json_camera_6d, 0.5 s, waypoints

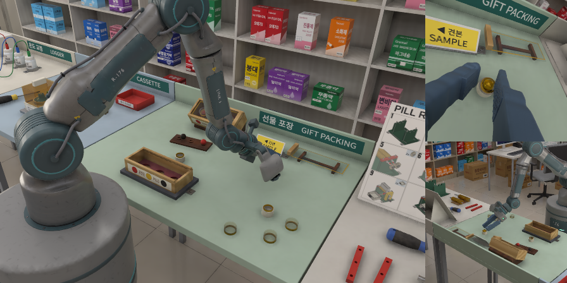R 201 50 1213, 70 29 66, 60 27 -75, 26. Base. Camera 1574, 2 -85 -52
{"arm": {"position": [0.201, 0.050, 1.213], "rotation": [0.396, -0.918, -0.018, 0.598, 0.273, -0.754], "gripper": 0.026}, "base": [0.000, 0.000, 0.000]}

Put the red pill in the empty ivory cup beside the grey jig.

{"arm": {"position": [0.018, -0.008, 1.287], "rotation": [0.334, -0.942, 0.027, 0.696, 0.227, -0.681], "gripper": 0.028}, "base": [0.000, 0.000, 0.000]}
